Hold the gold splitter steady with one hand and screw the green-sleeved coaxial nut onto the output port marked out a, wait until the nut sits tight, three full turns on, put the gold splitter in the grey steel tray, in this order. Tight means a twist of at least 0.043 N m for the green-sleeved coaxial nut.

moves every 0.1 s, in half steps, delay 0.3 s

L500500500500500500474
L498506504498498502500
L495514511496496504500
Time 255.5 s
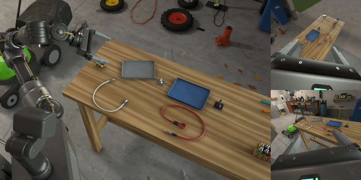C554 R530739329485524596598489518110e532756210 L473704449584553508499516401110e364701456

L487530528493492507500
L480548542489488511500
L472570561486482516500
L466588576482476522500
L461596585480472524500
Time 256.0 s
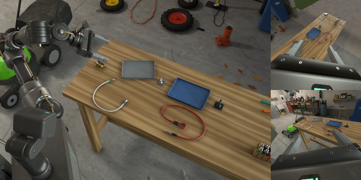C554 R530739329485524596598489518110e532756210 L471709454581557509503511401084e363703456

L460596583482470524500
L460594581484470522500
L460592581484470522500e495476488
L460592583486468522500e501474494
L459596587486466522500
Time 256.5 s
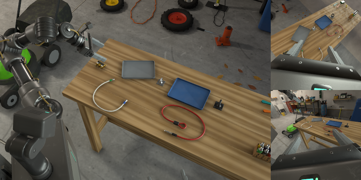C554 R530739329485524596598489518110e532756210 L463730471568571515522499402084e360705455

L459596587488466521500
L459596585488466521500
L460592583490466521500
L462590580492466519500
L464588576494466519500
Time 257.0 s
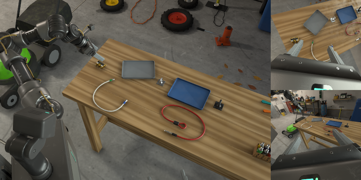C554 R530739329485524596598489518110e532756210 L453753492550584521548494412084e361703455

L465588574496468519500
L473588567497472514500
L482588556497478510500
L492584541499484508500
L503576528
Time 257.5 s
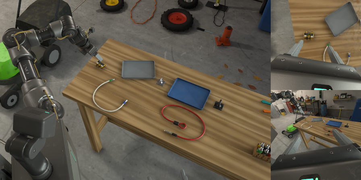C554 R530739329485524596598489518110e532756210 L444775511529592525571497429084e370705462

L508560517502496502500
L507538509
L504520504
hold
hold
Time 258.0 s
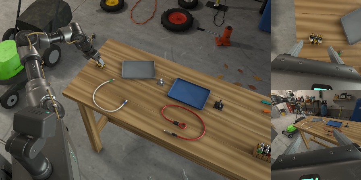C554 R530739329485524596598489518110e532756210 L443794519522594527577500436084e378711467

hold
L500506502500500500490
L503514506
L507526509
L511534513
L511540513
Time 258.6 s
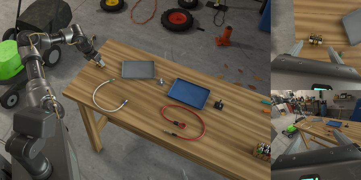C554 R530739329485524596598489518110e532756210 L443796520522594527577500436083e380712468

L509540513500502500500
L507532509
L505522508
L502512504
L502506502
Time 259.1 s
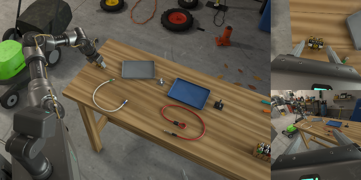C554 R530739329485524596598489518110e532756210 L445804522522594527577500436074e384716470

hold
hold
L500500500500500500460
L500500500500500500460
L500500500500500500460
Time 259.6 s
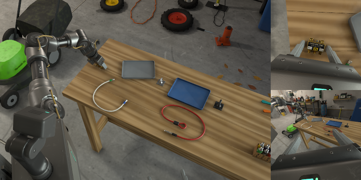C554 R530739329485524596598489518110e532756210 L446807523522594527577500436074e385718470

L500500500500500500460
L500500500500500500460
L500500500500500500490
L500500500500500500490
L500500500500500500490
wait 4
R510508503501498508460 L502490498
R523518508502498518460 L503478494
R539534512501496532460 L510460485502502500500
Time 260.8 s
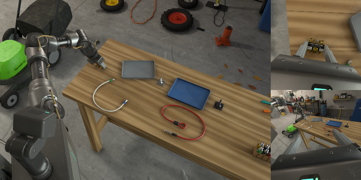C554 R530739329485524596598489518110e532756210 L446807523522594527577500436054e385718470

R556546516500494542460 L519448472502508500500
R575560522500490556465 L535444450502516500500
R587570529499488566500 L549452431502526500500e487496495
R594576532495484571500 L559466413504534498500
R590574533493484569500 L567476405506538497500
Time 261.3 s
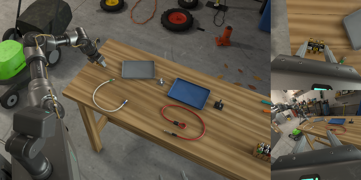C554 R539747332476519595597512522061e532763216 L449799520524593527574501433054e383715469

R574564539492484561500 L573480394508542497500
R553552545493488547500 L579480389508544497500
R527534547493492531500 L579480387510544497500
R505520548496496517500 L579480385510544497500
R490508539497498506500 L579480385512544495500
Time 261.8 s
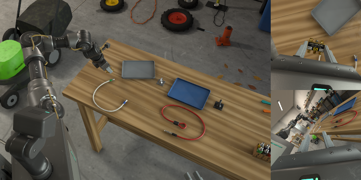C554 R559764340457503590571562532043e540763237 L464792497533591524551504414054e384716470

R489502527 L579478385514544495500
R493500515 L579478385514544495500
L579478387514542495500
L575480392516542494500e610536511
L574480396516540494500e617512504
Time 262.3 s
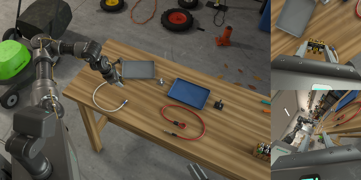C554 R560767349453500588563571533043e541763246 L482787472543588519519512403054e394723473

R500498498 L573478394517540494500e623488501
L575478390517540494500e634468490
L579478387519540492500e641454479
L579478385519540492500e643438467
L577478385521540492500e638428456
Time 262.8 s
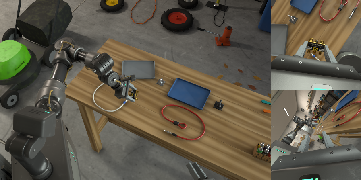C554 R560767350454501589563571532043e541763246 L501782445553584514486525404054e421729475

L577476385521540492500e636412438
L577476385521538490500e629404422
L575478388523536490500e619402409
L577476387525538489500e612420398
L577476387525538489500e598450401
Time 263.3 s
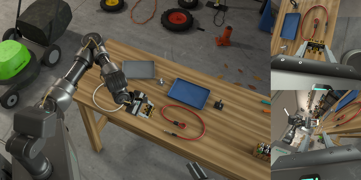C554 R560767350454501589563571532043e541763246 L522776414563577508455544423054e463709462

L575478386525536489500
L573478388523534488500
L565482395521528490500
L556484402515522492500
L541490411512514495500e548492417
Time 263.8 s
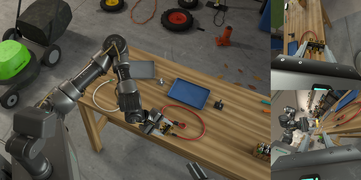C554 R560767350454500589563571532043e541763246 L540771389570571503441561448054e484697442

L530494424506508495500e536480418
L520496444e521474435
L512496465e511478455
L504500483e504488479
hold
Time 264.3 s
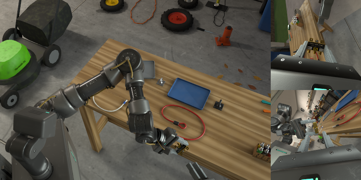C554 R560767350454500589563571532043e541763246 L553768366575566500437570467054e498694420

hold
L498498500
hold
hold
hold
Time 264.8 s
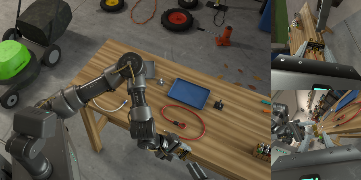C554 R560767350454501589563571532043e541763246 L554768361575566500437571467054e499691414

R495500509500500500490
R488500519
R479500532
R476500543
R474498545
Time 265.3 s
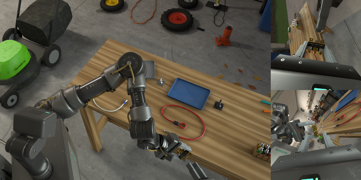C554 R560767350454500589563571532043e541764246 L554768361575566499437571467054e499691414

R478498538
R483498528 L500500500
R490500517
R495500509
hold
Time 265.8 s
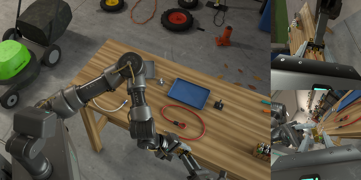C554 R554767360454501589563571532039e540767252 L554768361575566499437571467054e499691414

hold
R500500500500498500466
hold
hold
hold
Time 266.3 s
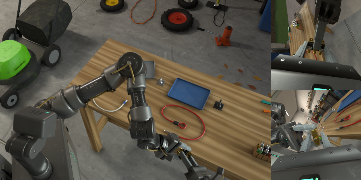C554 R553767362454500589563571532033e540767253 L554768361575566499437571467054e499691414

hold
hold
L500500500500500500518
hold
hold
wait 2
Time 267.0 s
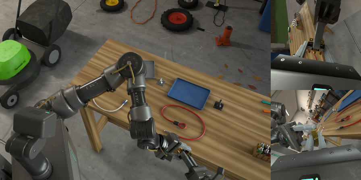C554 R553767362453500588563571533016e540767253 L554768361575566499437571467054e499691414

hold
L496496500
L490490499
L479484508500498500500
L468478521496494500500e483466508
L460476542490488501500e468448519
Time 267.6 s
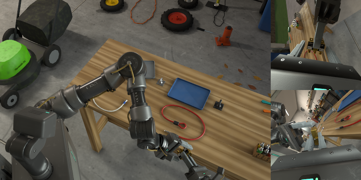C554 R553767362453501588563571533016e540767253 L554768361575566499437571467072e499691414

L457480567484480502500e458452539
R496502498502496498500 L459490593480472502500e451474567
R496506496504488496500 L464498614474464503500
R493512495506478495500 L465502626472460501500
R491514495505470493500 L467504626472460501500
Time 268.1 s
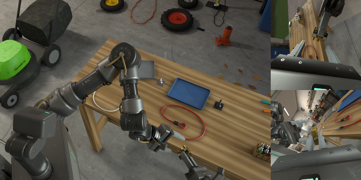C554 R553767362453500588563571533016e540767253 L545763371575566502441568456072e493682418

R491514493505470493500 L467506624474462501500
R495510490505474493500 L465506626472460499500e404530606
R497508492503484494500 L458506623474462499500e398540601
L452508618476464498500
L441514607480468498500
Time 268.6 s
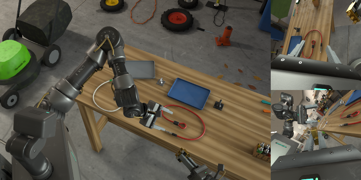C554 R551770360436499577557566549016e545756262 L537764401572569510461553425072e476686444

L428518602481470496500
L419522595483474496500
L415526591484476498500
L413526589486476497500
L409528592486474497500
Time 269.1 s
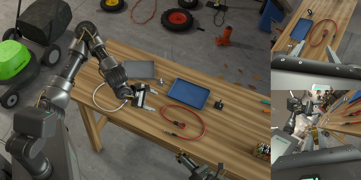C554 R551771360432500574556564552016e546750266 L523767429570569517486537408072e449697466

L409528590485476495500
L411526590485476495500
L411526590485476495500
L409526590485476495500e351584459
L409528590485476495500e366586448
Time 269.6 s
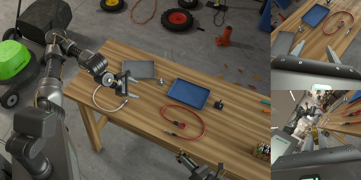C554 R551771360432500574557564552016e546750266 L501774451568570522506524403072e410716475

L411526588485476495500e383582442
L413528587485476495500e399568440
L413528589485476495500e413558441
L420534585487478495462e434548447
L439538573489480495500e458536460
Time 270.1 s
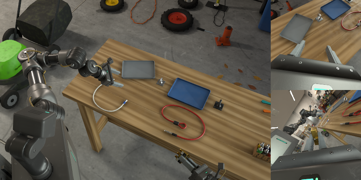C554 R551771360432500574557564552016e546750266 L478780473566570527527511404072e375736465

L463546554494486497500e479524476
L486550538496492498500e495520488
L500546522
L507534511500496500500
L506518503500498500500
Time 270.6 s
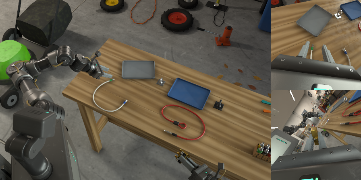C554 R551771360432500574557564552016e546750266 L463791492564571530542500409034e360748453

hold
L500502500
L500500500
hold
hold
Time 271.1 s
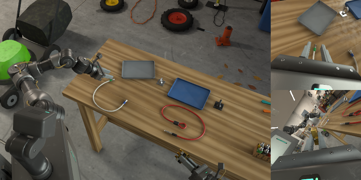C554 R551771360432500574557564552016e546750266 L464796493564571530543500410034e361749454

hold
L502504500500500500492
L504512500
L508524501500498500500
L510532503e508514501
L512536503500496500500
L512536503
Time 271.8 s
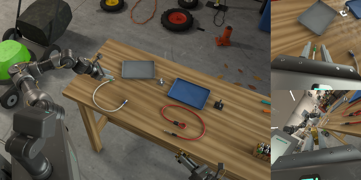C554 R551771360432500574557564552016e546750266 L465797493564571530543500410034e361749454

L510526503
L506518503
L502510502
L500506500
L500502500
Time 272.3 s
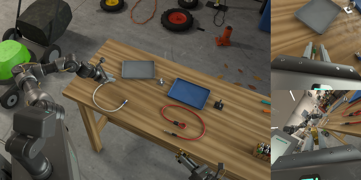C554 R551771360432500574557564552016e546750266 L468805494563571532545500411026e364752455

hold
hold
L500500500500500500474
hold
hold
hold
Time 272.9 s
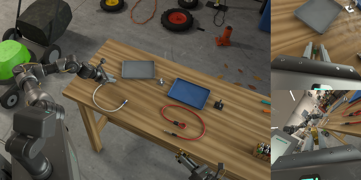C554 R551771360432500574557564552016e546750266 L468807495563571532545500411026e364752455

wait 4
L502490496
L503478494
L510460485498502498500e503490506
L519446474494504499500e509484513
L533442452483506496500e520476522
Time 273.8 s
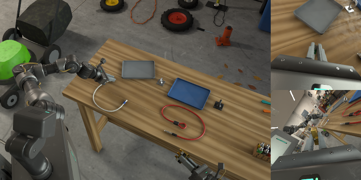C554 R551771360432500574557564552016e546750266 L468806494563571532545500411012e364752455

L547448431473510495500e529470529
L559460409461516492500e540468532
L568468396453522491500e546468533
L571476386445524492500e554460537
L574474380441524494500e563438542
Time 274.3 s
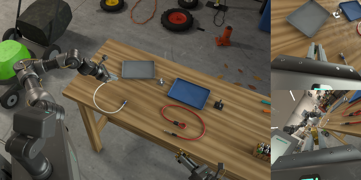C554 R551771360432500574557564552016e547750266 L476794483567572519540487409012e370746461

L576474376439526496500e571422543
L575474374439528498500e587422543
L575472374439528498500
L576470376440528500500
Re502500500 L574470378440528504500e619476524
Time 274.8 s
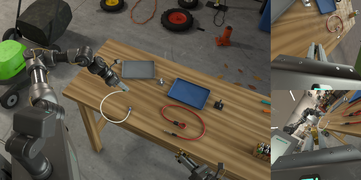C554 R551771360432500574557564552016e546750266 L492788458570568477523448418012e381734468

L572468378440530506500e628492515
L570470378443532508500
L570466380445532508500
L570466380445534510500
L568466382447536512500
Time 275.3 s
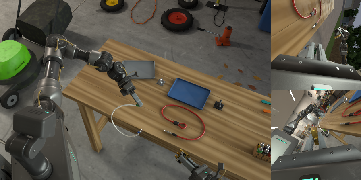C554 R551771360432500574557564552016e546750266 L512780424555543428508412454012e416724476

L569466386449538513500
L567466389451538513500
L563470393453538515500
L558474401459534512500
L555480412467528511500
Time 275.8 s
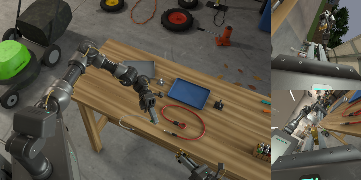C554 R551771360432500574557564552016e546750266 L527772398528512405510401491012e444733471

L550488424475522509500
L542498441486514505500
L534504456494506503500
L523506473498500500500
L512506485
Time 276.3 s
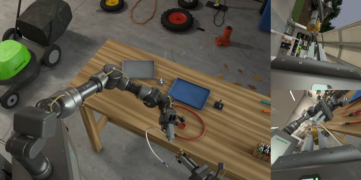C554 R551771360432500574557564552016e546750266 L542767375501482402521404518012e471754452

L505502493
L502500498
hold
hold
hold
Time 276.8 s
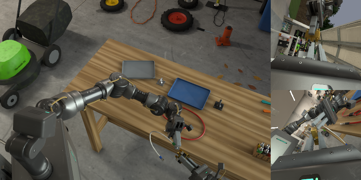C554 R551771360432500574557564552016e546750266 L548768368499479402523405521012e478758445

hold
hold
hold
hold
hold
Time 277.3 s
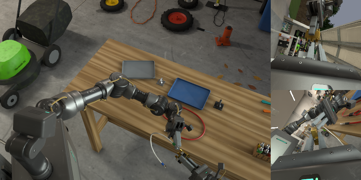C554 R551771360432500574557564552016e546750266 L548768368499479402523405520012e478758445

hold
hold
hold
hold
hold
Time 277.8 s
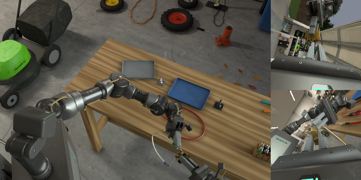C554 R551771360432500574557564552016e546750266 L548768368499479402523405520012e478758445

hold
hold
hold
hold
hold
